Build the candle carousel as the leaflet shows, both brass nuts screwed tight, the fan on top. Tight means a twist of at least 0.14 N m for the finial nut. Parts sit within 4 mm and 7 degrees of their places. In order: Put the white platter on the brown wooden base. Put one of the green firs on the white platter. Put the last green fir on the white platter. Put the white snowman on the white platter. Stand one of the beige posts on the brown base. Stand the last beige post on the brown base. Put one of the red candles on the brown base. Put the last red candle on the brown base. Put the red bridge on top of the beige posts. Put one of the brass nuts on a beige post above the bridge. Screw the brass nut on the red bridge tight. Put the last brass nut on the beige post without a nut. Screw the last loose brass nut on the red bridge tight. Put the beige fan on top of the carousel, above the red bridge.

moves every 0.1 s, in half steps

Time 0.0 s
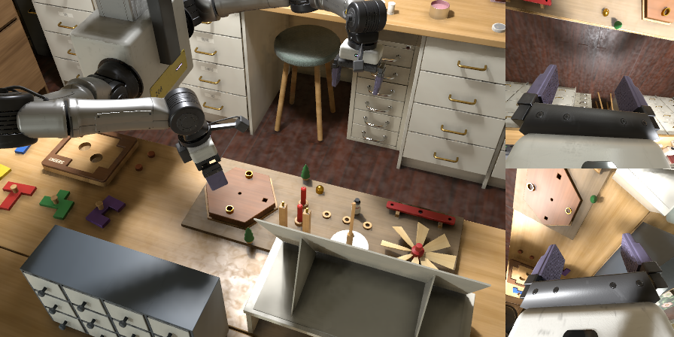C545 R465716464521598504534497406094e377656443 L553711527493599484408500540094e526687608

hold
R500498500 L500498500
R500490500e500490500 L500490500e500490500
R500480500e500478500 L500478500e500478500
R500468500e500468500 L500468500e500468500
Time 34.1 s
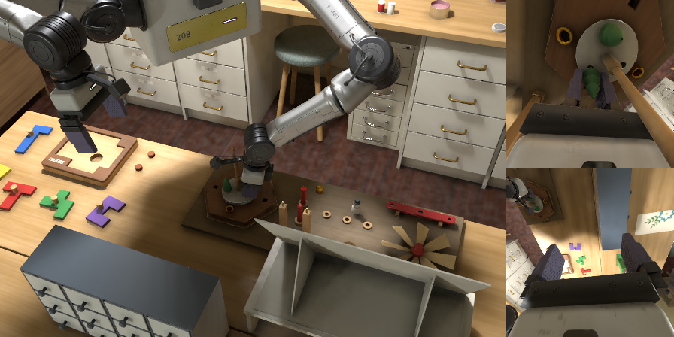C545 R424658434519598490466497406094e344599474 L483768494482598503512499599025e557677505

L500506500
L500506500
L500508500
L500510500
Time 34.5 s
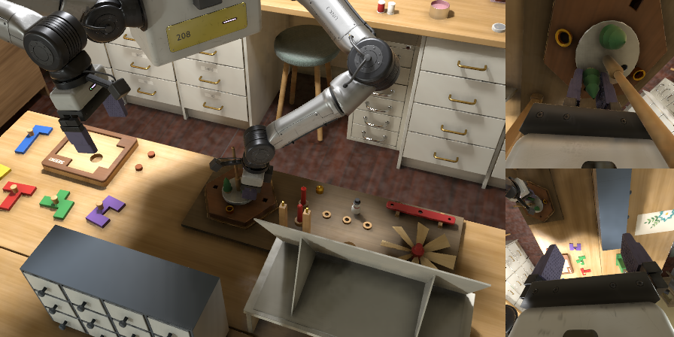C545 R424658434519598490466497406094e343599474 L482770494482598503512499599025e557678505

L500510500e503518510
L500508500e503518510
hold
hold
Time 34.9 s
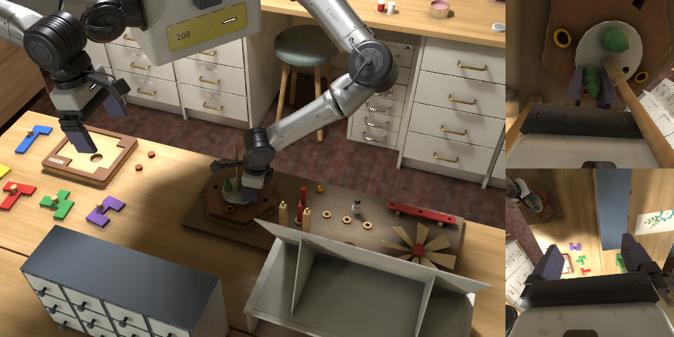C545 R424658434519598490466497406094e343599474 L483771494482598503512499599025e558681506

hold
L500500500500500500515
hold
hold
hold
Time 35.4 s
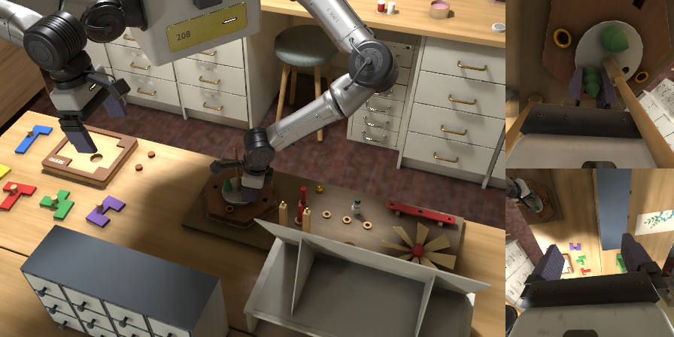C545 R424658434519598490466497406094e343599474 L483772494482598503512499599028e558681506

hold
hold
L500494500
L504470500
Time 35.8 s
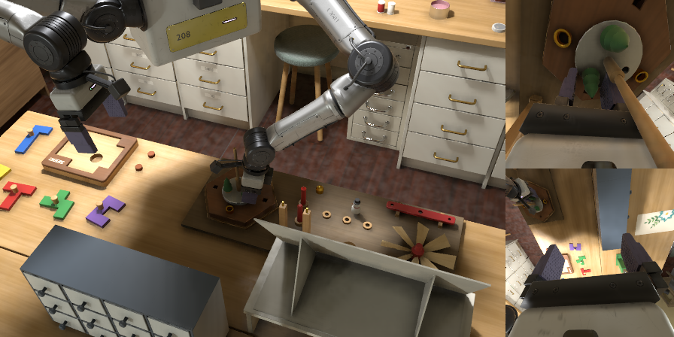C545 R424658434519598490466497406094e343599474 L482771494482598503512499599040e558680506

L513446499501498498500
L525448497501486498500
L534464496501474496500
L544482495501466496500
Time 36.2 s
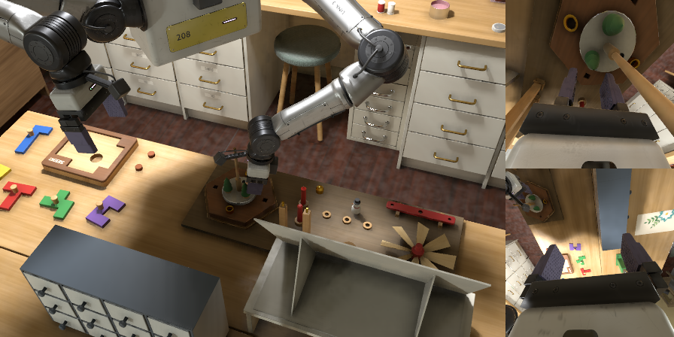C545 R424658434519598490466497406094e343599474 L487762494483599502502498600040e564674508

L552490494501464496500
L556496493501462496500
L559498492501462496500e539490532
L560498493501462496500
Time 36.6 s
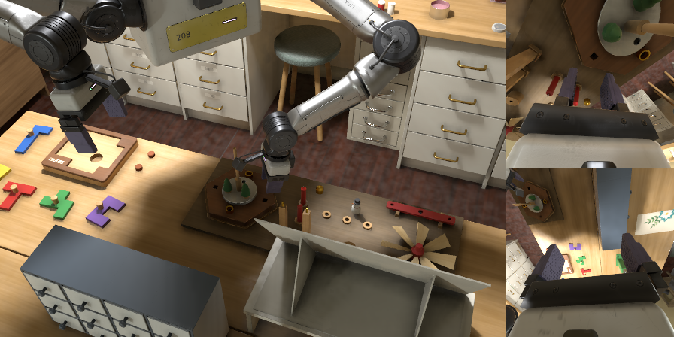C545 R424658434519598490466497406094e343599474 L499760492486599499475498597040e572673515

L563498492501462496500
L560498493501462498500
L559498490499462497500
L556494493499464497500
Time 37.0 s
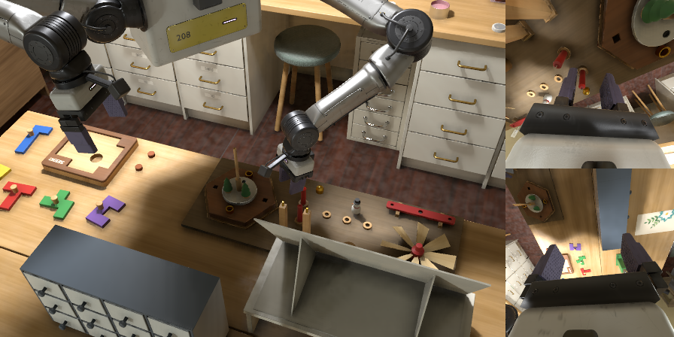C545 R424658434519598490466497406094e343599474 L512759490489599495449498586040e580672523

L555492497499464497500
L554492499499462497500e530490539
L555494501498462499500e526490538
L558496500498462499500
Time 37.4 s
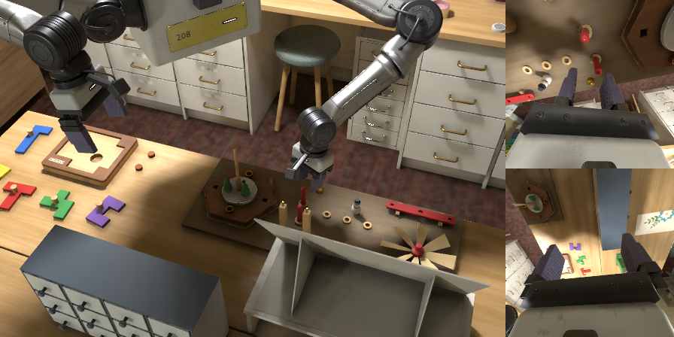C545 R424658434519598490466497406094e343599474 L523758490492599492427500569040e586670531

L559500503498462499500
L558502500498462499500
L560502499498462499500
L561500497497462501500
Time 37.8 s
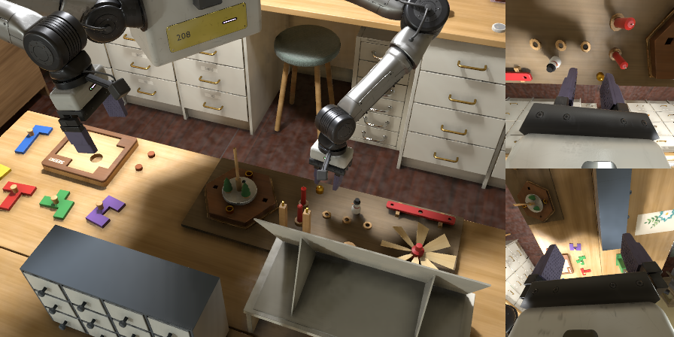C545 R424658434519598490466497406094e343599474 L535758490495599488411501546040e591670541

L560500499497462501500
L556502498496462500500
L555506497496464500500e512496530
L548512497497464501500e508502524
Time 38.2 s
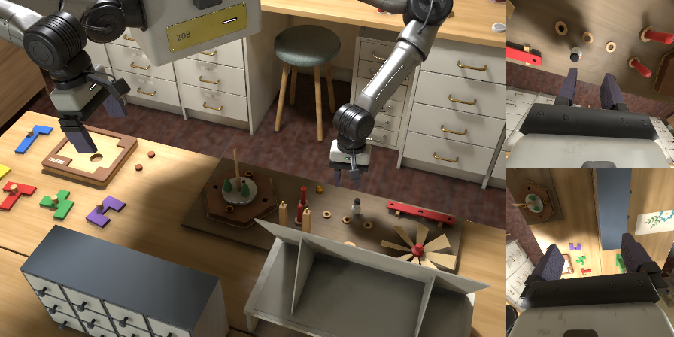C545 R424658434519598490466497406094e343599474 L548759490497599485402500520040e595670549

L541514494497464501500e505510521
L523520496497476501500e500514511
L510520497
L501514498
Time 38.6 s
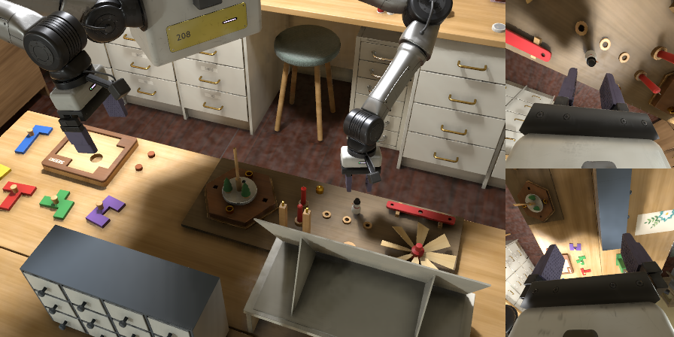C545 R424658434519598490466497406094e343599474 L553762489499599483400500503040e595672551

L499508497
L501504498
hold
hold
hold
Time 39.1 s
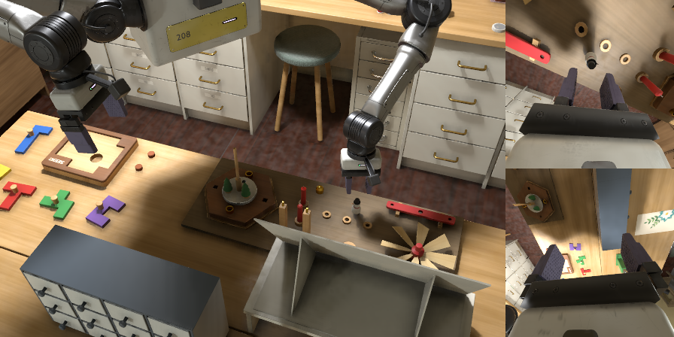C545 R424658434519598490466497406094e344599474 L553763488500599483400500503040e595673551

hold
L499522497
L498542495
L496550494
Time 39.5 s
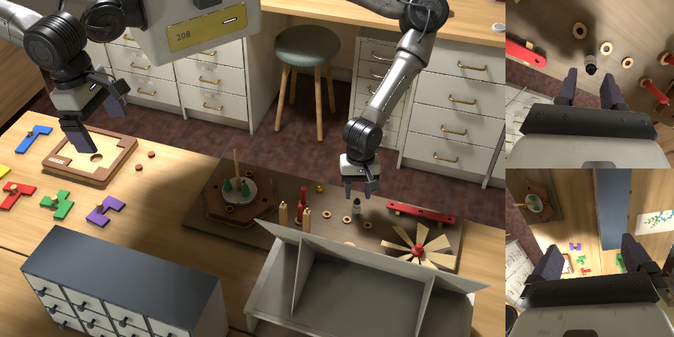C545 R424658434519598490466497406094e344599474 L553769488499599483400500503040e593676550

L500542494498498499500
L500530494
L500518496
L501508498
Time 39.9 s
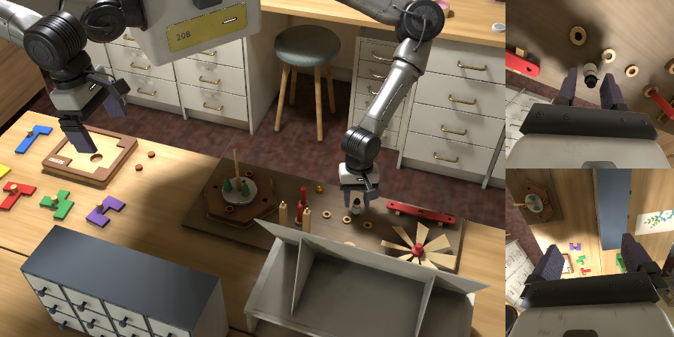C545 R424658434519598490466497406094e344599474 L553775486500598482400500502040e591680548

hold
L500500500
hold
L500500500500500500474
L500500500
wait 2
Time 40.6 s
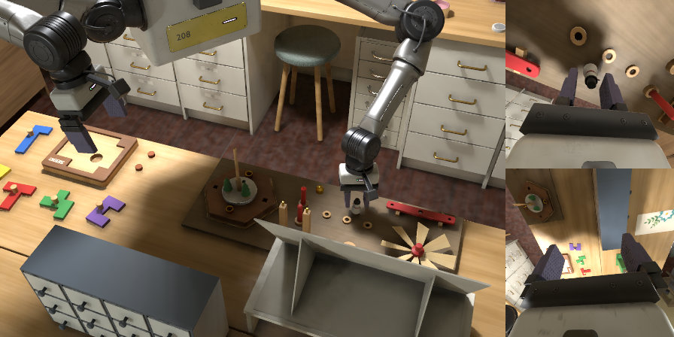C545 R424658434519598490466497406094e343599474 L553775487500598482400500502034e591680548

hold
hold
hold
hold
L499494502500500500496
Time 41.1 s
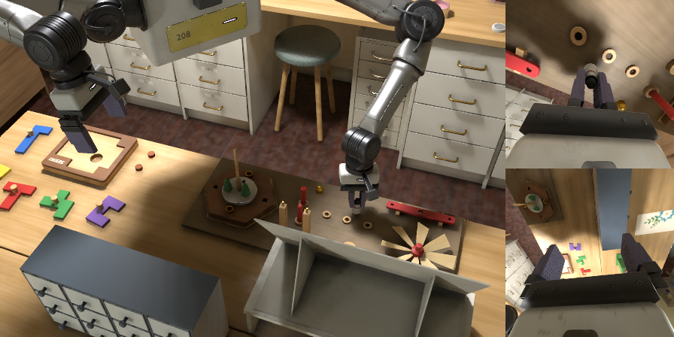C545 R424658434519598490466497406094e343599474 L553775487500598482400500502018e591680548

L494470504e508478501
L484446509
L454448525
L421464545
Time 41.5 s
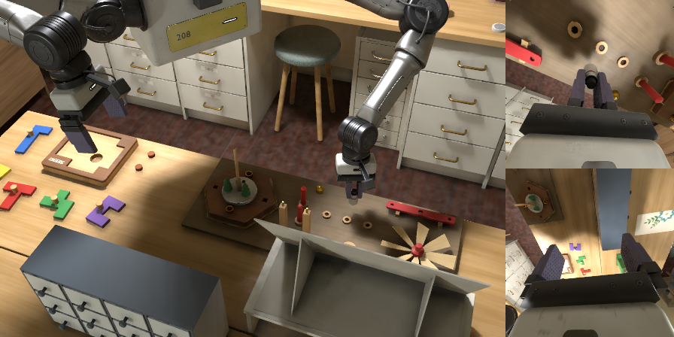C545 R424658434519598490466497406094e343598474 L549766489500598482400500502017e593676549

L402480555
L401484553e488524487
L398488549e480528473
L396486544
